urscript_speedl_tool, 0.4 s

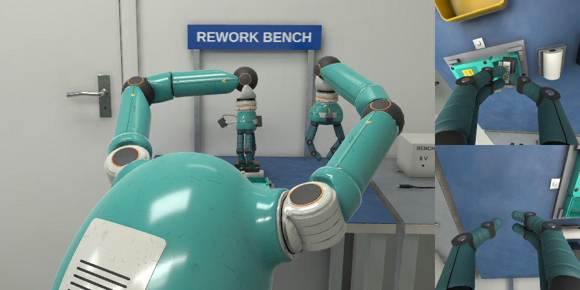R 295 397 1474, 0 100 1, -100 0 4, 14, tips 0 -16 145, 12 15 147, -12 15 147. L 90 429 1501, 5 99 -16, 32 13 94, 5, tips 0 11 144, 12 -11 146, -12 -11 146. Base. Camera 1309, 0 24 97, 100 0 0

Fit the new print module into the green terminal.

speedl(in_tool([0.000, 0.000, 0.000, 0.00, 0.00, 0.00]), a=5) # right
rq_move(225) # right
set_thumb([0.000, 0.000, 0.000]) # right
set_index([0.000, 0.000, 0.000]) # right
set_middle([0.000, 0.000, 0.000]) # right
speedl(in_tool([-0.037, -0.012, 0.038, -0.03, -0.04, -0.59]), a=5) # left
rq_move(255) # left
set_thumb([0.000, 0.000, 0.000]) # left
set_index([0.000, 0.000, 0.000]) # left
set_middle([0.000, 0.000, 0.000]) # left
set_base([0.000, 0.000, 0.000])
